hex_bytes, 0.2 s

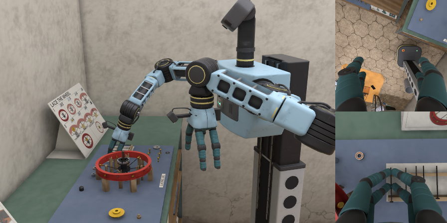R -250 638 1431, -38 93 3, 9 0 100, 0, tips 19 -6 131, 19 8 131, -19 8 131, -19 -8 131. L 82 390 863, 0 100 0, -24 0 97, 112, tips 19 66 131, 19 -66 131, -19 -66 131, -19 66 131. Base. Camera 683, -1 30 95, 100 2 0

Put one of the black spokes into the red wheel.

8018007FC800800800FFF800800800800800800800800800800800800800800800800800800000800800800800800800800800800800800800800800800
